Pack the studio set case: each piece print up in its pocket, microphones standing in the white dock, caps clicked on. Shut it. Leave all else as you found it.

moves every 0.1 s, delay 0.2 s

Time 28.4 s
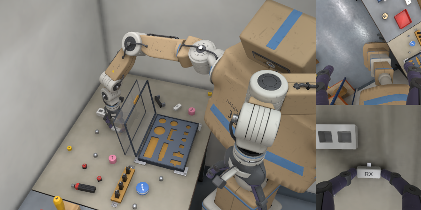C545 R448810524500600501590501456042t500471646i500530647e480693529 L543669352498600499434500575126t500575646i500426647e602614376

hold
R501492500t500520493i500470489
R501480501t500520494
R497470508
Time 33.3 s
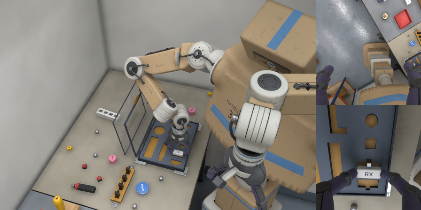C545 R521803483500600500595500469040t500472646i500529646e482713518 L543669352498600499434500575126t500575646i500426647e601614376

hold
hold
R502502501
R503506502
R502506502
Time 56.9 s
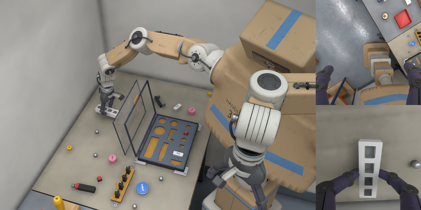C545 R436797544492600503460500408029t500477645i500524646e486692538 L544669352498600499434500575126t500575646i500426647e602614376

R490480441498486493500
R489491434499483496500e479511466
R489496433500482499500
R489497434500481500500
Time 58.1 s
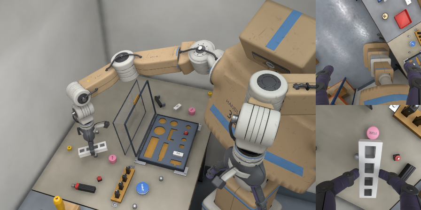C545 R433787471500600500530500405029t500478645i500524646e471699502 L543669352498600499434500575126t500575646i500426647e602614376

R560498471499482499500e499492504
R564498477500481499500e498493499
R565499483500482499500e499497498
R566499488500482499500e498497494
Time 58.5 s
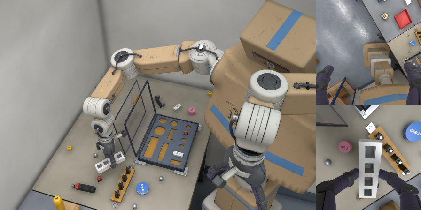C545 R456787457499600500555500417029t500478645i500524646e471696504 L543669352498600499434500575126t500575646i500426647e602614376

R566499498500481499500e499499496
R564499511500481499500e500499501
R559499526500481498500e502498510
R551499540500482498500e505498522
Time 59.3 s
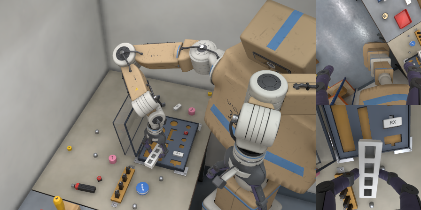C545 R498787476499600498590500456029t500478645i500524646e475694518 L543669352498600499434500575126t500575646i500426647e601614376

R479513545493491503500
R482527527493495503500
R489532512495497502500
R495528505
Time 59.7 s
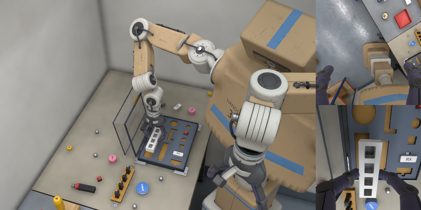C545 R493794494498600490595499468029t500478645i500524646e488686541 L544669352498600499434500575126t500575646i500426647e601614376

R499517501499500501500
R501507500
hold
hold
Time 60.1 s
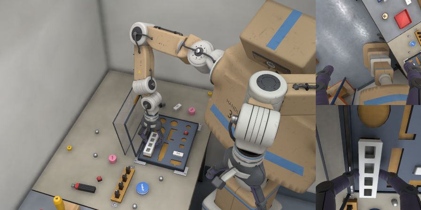C545 R491802495497599488595499469029t500478645i500524646e487689539 L543670352498600499434500575126t500575646i500426647e601614376

R501498500
R500500500
R500502500
R501504500500499500500
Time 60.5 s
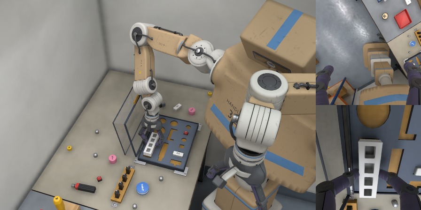C545 R491802495497599488595499469029t500478645i500524646e487689539 L543669352498600499434500575126t500575646i500426647e601614376

R501504500
R501504500
R501503500
R501502500
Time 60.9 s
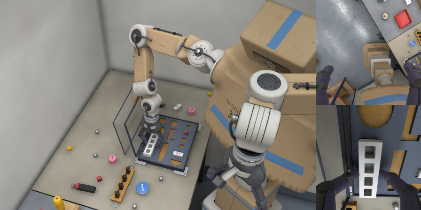C545 R491805495497599488595499470029t500478645i500524646e487691538 L543669352498600499434500575126t500575646i500426647e601614376

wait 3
Rt500512496i500481493
Rt500499500i500499500
Rt500498500i500502500
Rt500496500i500504500
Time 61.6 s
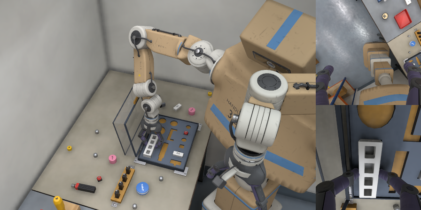C545 R491806495497599488595499470031t500476646i500524646e486691538 L543669352498600499434500575126t500575646i500426647e601614376

hold
hold
Rt500498500
hold
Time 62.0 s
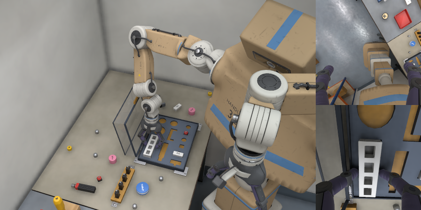C545 R491806495497599488595499470038t500473645i500528646e486691538 L543669352498600499434500575126t500575646i500426647e601614376

R501497500
R501493500t500498500
R501489500
R502487500
R502482500i500501500
R502475500
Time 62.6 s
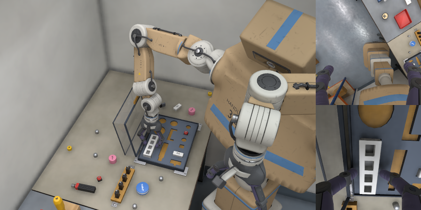C545 R491803495497599488595499470040t500471645i500528646e487689540 L543669352498600499434500575126t500575646i500426647e601614376

R509470491501498500500
R521471477502495499500t500499501
R524477461504489499500
R517489448506482499500
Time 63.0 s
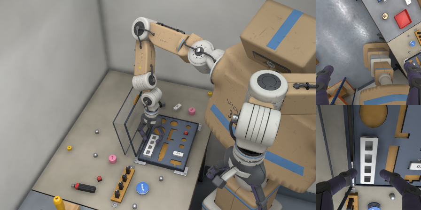C545 R493793493497599489596500471041t500471645i500529646e488686541 L544669352498600499434500575126t500575646i500426647e601614376

R502496439509477499500e453530413
R486499437511474500500e460518405
R471498445511473501500e474498413
R460498454511472502500e484485427
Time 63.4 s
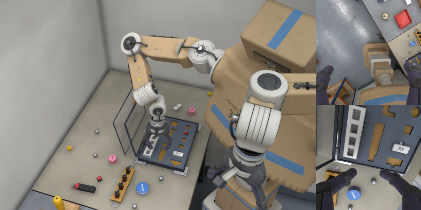C545 R497789472501600497600499497042t500470646i500529646e473696512 L543670352498600499434500575126t500575646i500426647e601615376

R449498468510472503500e492483446
R442498482509473504500
R440498496509473505500
R440498507508472506500
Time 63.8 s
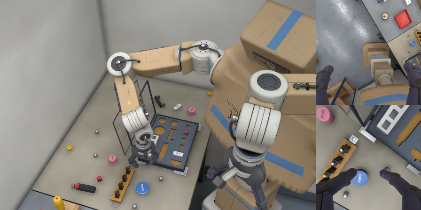C545 R478789455496599511593499536042t500470646i500529646e468691489 L544669352498600499434500575126t500575646i500426647e601614376

R439499515508472507500
R440499521507472508500
R443499525506472509500
R444499529505472510500
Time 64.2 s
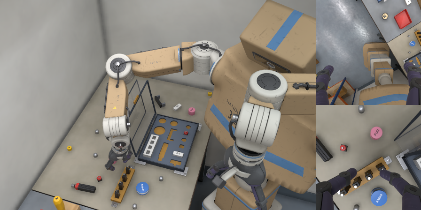C545 R453789458484597519573499569042t500470646i500529646e468688488 L543669352498600499434500575126t500575646i500426647e601614376

R446499534505472510500
R449499537504472510500e503500536
R450499541503472511500e507504546
R452499544502472511500e511507550
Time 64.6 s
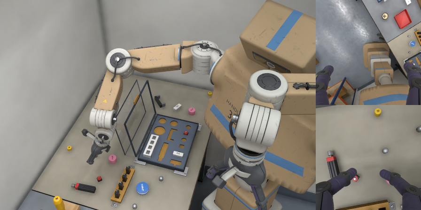C545 R429789470466593516541499591042t500470646i500529646e468687498 L543669352498600499434500575126t500575646i500426647e601614376

R453502545501475511500e513509543
R455507544500479509500
R461516538499483508500
R474527526499489505500
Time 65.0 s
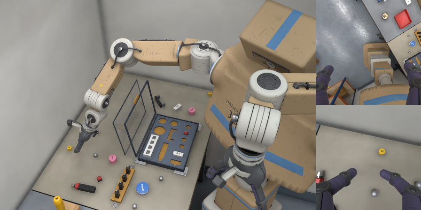C545 R409790486451587503506500600042t500470646i500529646e472691514 L543669352498600499434500575126t500575646i500426647e601614376

R488530515499495503500
R497526506499498502500
R502516503
R503507501
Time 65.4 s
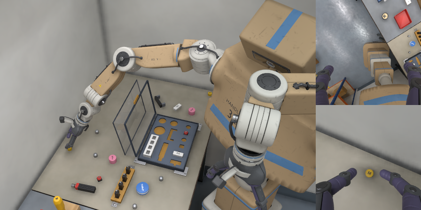C545 R398801495447584496492500600042t500470646i500529646e473701509 L543669352498600499434500575126t500575646i500426647e601614375

hold
hold
hold
R502503500
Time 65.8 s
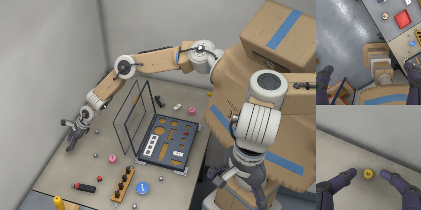C545 R398804495446584495492501600042t500470646i500529646e474703508 L543669352498600499434500575126t500575646i500426647e601614376

R501507500501500501500
R501509499
R502509500
R502507500
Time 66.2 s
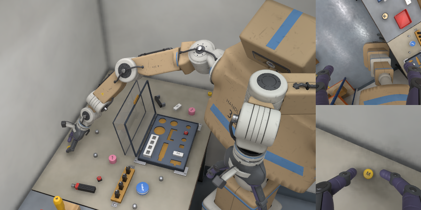C545 R398807495445584496492500600042t500470646i500529646e475707506 L543669352498600499434500575126t500575646i500426647e601614375

R502504500
R502501500
hold
hold
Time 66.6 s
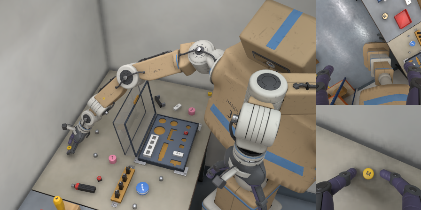C545 R398811495445583496492500600042t500470646i500529646e476711503 L543669352498600499434500575126t500575646i500426647e601614376

hold
hold
hold
R503496499
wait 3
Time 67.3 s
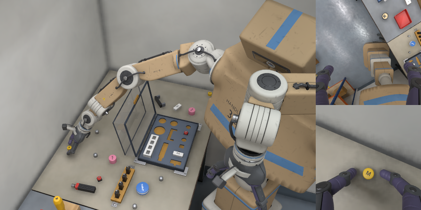C545 R398810495445583496492500600042t500470646i500529646e476710504 L543669352498600499434500575126t500575646i500426647e601614376

Rt500506500i500495500
hold
Rt500506500
Rt500506500i500495500
Rt500506500i500495500
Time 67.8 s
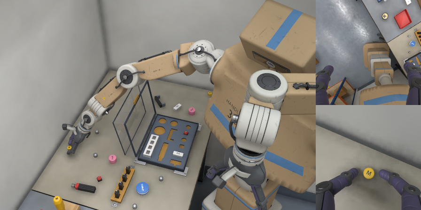C545 R398810495445583496492500600033t500475646i500525646e476710504 L543669352498600499434500575126t500575646i500426647e601614376

Rt500506500
Rt500506500i500495500
Rt500506500i500495500
Rt500506500
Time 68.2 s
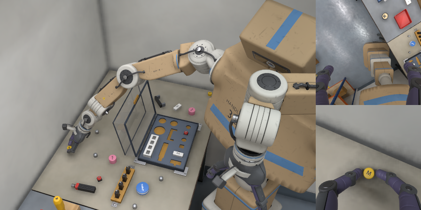C545 R398810495445583496492500600021t500483646i500520646e476710504 L543669352498600499434500575126t500575646i500426647e601614376

Rt500504498i500495498
Rt500510495i500485494
Rt500515492i500476489
R502496500t500517492i500475489
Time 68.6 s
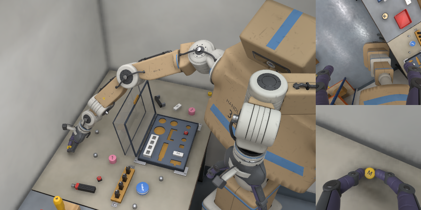C545 R398810495445583496492500600016t500486646i500518646e476710504 L543669352498600499434500575126t500575646i500426647e601614376

R502485500500501500500i500475489
R503472500500502500500
R509459497500505500500
R518453492500510500500
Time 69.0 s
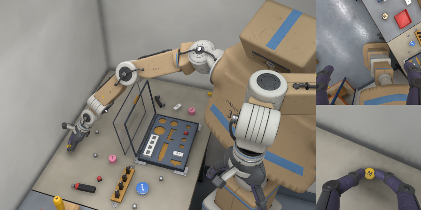C545 R398805495445583496493500600014t500487646i500518646e474704507 L543669352498600499434500575126t500575646i500426647e601614376

R533459483500518499500
R547471475500525499500
R555484470501531499500
R556493469501534499500
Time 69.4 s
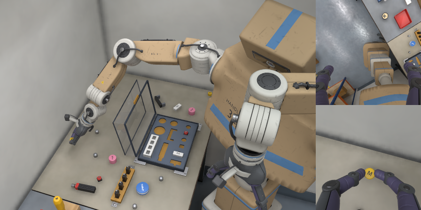C545 R410790490446584509516501599014t500487646i500518646e473691515 L544669352498600499434500575126t500575646i500426647e601614375

R558497468501537500500
R558499470501538500500e494515428
R559499472501538499500e498505424
R560498473502539499500e504496422
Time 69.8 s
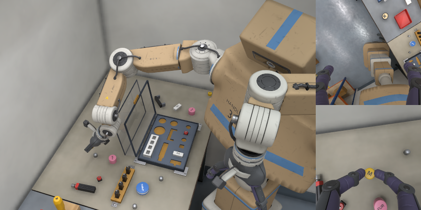C545 R433789478456584532560501580014t500487646i500518646e470696496 L543670352499600499434500575126t500575646i500426647e601614376

R561497476502539499500e509491428
R561497478502539500500e513491439
R562497482501538499500e512493455
R561498488501538499500e510494469
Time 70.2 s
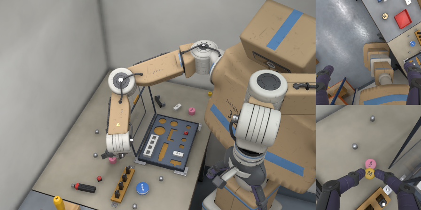C545 R458789468479584550592501538014t500487646i500518646e472693469 L544670352498600499434500575126t500575646i500426647e601614376

R561499501501539499500e504492487
R559498515501538499500e496491507 Le499499497
R556498529500538499500e489496530
R553499536500538498500
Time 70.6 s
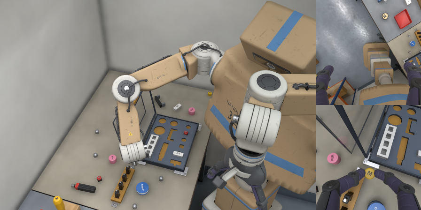C545 R482788468507584554599501487014t500487646i500518646e473689464 L544669352498600499434500575126t500575646i500426647e601615376

R552500541500539498500
R550499542500538499500
R550498543500538499500
R550500543500536499500
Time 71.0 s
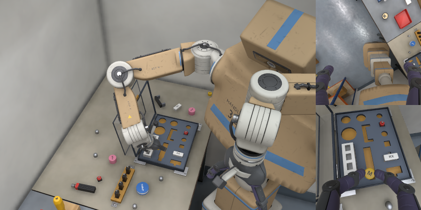C545 R503789484533584543579500439014t500487646i500518646e469691488 L543669352498600499434500575126t500575646i500426647e602614375

R549505541500530499500e518512574
R547512539500524499500e523514564
R533521528500516499500e519516538
R520529517500509500500
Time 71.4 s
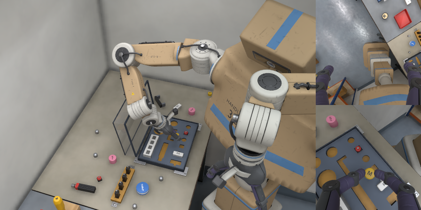C545 R523791500549584525547500411014t500487646i500518646e474695517 L544669352498600499434500575126t500575646i500426647e602614376

R509528507
R504521502500501500500
R502510500
hold
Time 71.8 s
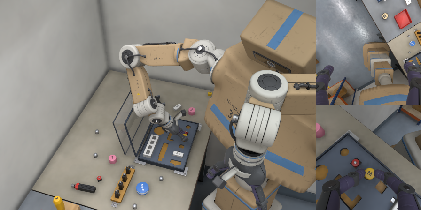C545 R528802505551583522539500408014t500487646i500518646e477702519 L543670352498600499434500575126t500575646i500426647e601614375

hold
R501499500
R501499500
hold
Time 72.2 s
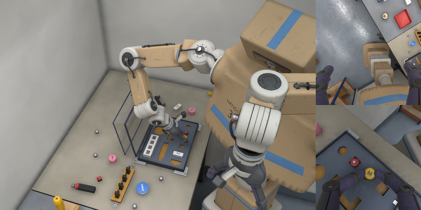C545 R528803505551583522539500408014t500487646i500518646e477702519 L544669352498600499434500575126t500575646i500426647e601614376

hold
R501499500
R500500501
hold
R501499500
hold
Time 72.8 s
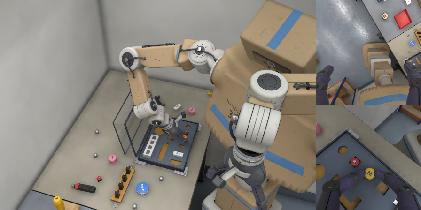C545 R528804505551583522539500408014t500487646i500518646e477702519 L543669352498600499434500575126t500575646i500426647e601614376

hold
R501501500
R501503501
R501503501
R501502500
R501502500
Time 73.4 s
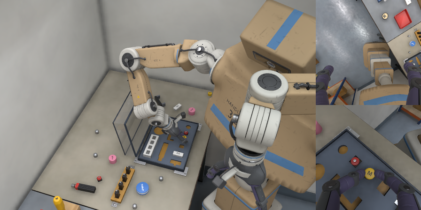C545 R528805505551583522539500408014t500487646i500518646e477703519 L543669352498600499434500575126t500575646i500426647e601614376

hold
hold
R502499500
hold
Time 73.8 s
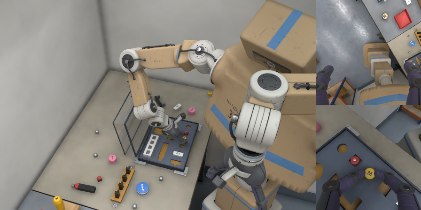C545 R527806505551583522539500408014t500487646i500518646e478703518 L543669352498600499434500575126t500575646i500426647e601614376

hold
Rt500512495i500480492
Rt500504499i500493498
Rt500499500i500501500
Rt500497500i500503500
Rt500495500i500504500
Rt500487500i500509500
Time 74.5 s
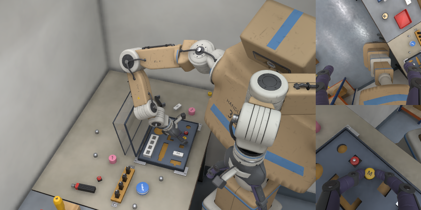C545 R528806505551583522539500408017t500486646i500519647e478704518 L543669352498600499434500575126t500575646i500426647e601614376

Rt500486500i500509500
Rt500487500
hold
R501496500t500498500i500501500
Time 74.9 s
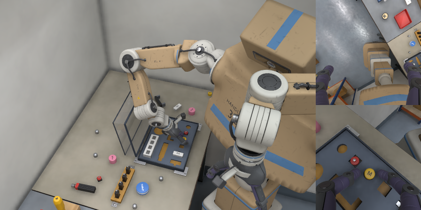C545 R528806505551583522539500408038t500473646i500527646e478704518 L543669352498600499434500575126t500575646i500426647e601614376

R502494500t500508499i500490498
R502491500t500516497i500480495
R501489500t500519494i500474491
R500480499t500497501i500505502
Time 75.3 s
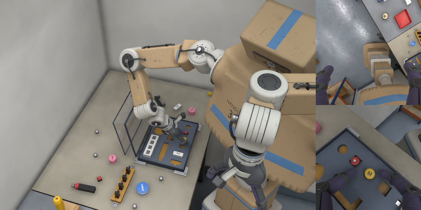C545 R528805505551583522539500408035t500473645i500524645e478703519 L543669352498600499434500575126t500575646i500426647e601614376

R497472497499501502500
R486468487497505507500
R474469476495510513500
R463478466494514519500
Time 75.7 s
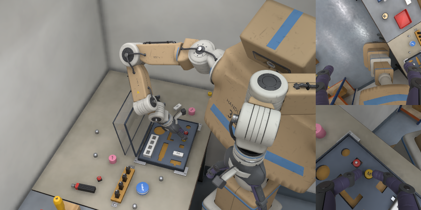C545 R526796504549585520538500407029t500475645i500521646e478696525 L543669352498600499434500575126t500575646i500426647e601614376

R456488460494516524500
R454495458495517526500i500501500
R453497457496518527500e487500476
R452498457498518527500
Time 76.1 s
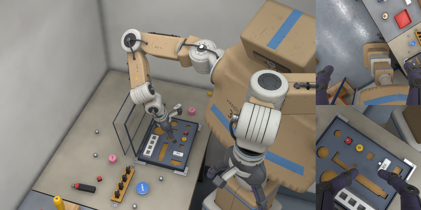C545 R510789490526596505519500402035t500473646i500525647e478691527 L544669352498600499434500575126t500575646i500426647e601614376

R451498459499518527500
R449499461501518527500
R448499464502517526500e485504431
R443499467503513521500e489496441
